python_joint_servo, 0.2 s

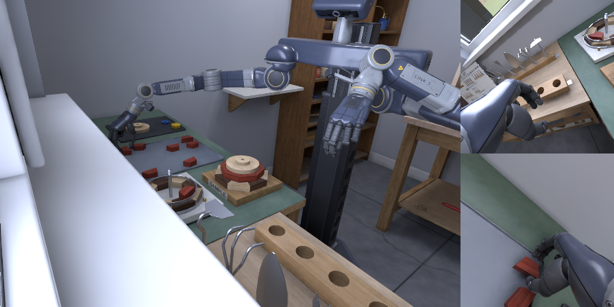R joints 69 81 -88 44 94 -49 -19, 566 -602 37, -1 0 -100, 99 -17 -1, 38, tips 15 20 124, 23 73 126, 6 73 125, -10 40 66, -22 39 60. L joints 59 94 -59 124 77 -97 61, 412 191 235, 0 0 -100, -100 0 0, 30, tips 15 -24 124, 24 -69 125, 7 -70 125, -10 -40 66, -22 -39 59. Torso joints 480. Base. Camera 1125 443 533, -69 -59 -42, -66 75 4
right.servo_j([1.196, 1.409, -1.538, 0.768, 1.635, -0.862, -0.333])
right.gripper.move(0.038)
right.move_thumb(0.015, 0.020, 0.124)
right.move_index(0.023, 0.073, 0.126)
right.move_middle(0.006, 0.073, 0.125)
right.move_ring(-0.010, 0.040, 0.066)
right.move_little(-0.022, 0.039, 0.060)
left.servo_j([1.028, 1.638, -1.022, 2.157, 1.346, -1.699, 1.058])
left.gripper.move(0.030)
left.move_thumb(0.015, -0.024, 0.124)
left.move_index(0.024, -0.069, 0.125)
left.move_middle(0.007, -0.070, 0.125)
left.move_ring(-0.010, -0.040, 0.066)
left.move_little(-0.022, -0.039, 0.059)
torso.move(0.480)
base.move(0.000, 0.000, 0.000)

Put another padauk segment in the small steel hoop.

right.servo_j([1.192, 1.391, -1.536, 0.759, 1.628, -0.848, -0.342])
right.gripper.move(0.022)
right.move_thumb(0.015, 0.031, 0.124)
right.move_index(0.023, 0.061, 0.126)
right.move_middle(0.006, 0.061, 0.125)
right.move_little(-0.021, 0.039, 0.060)
left.move_thumb(0.015, -0.025, 0.124)
left.move_index(0.024, -0.070, 0.125)
left.move_little(-0.021, -0.039, 0.059)
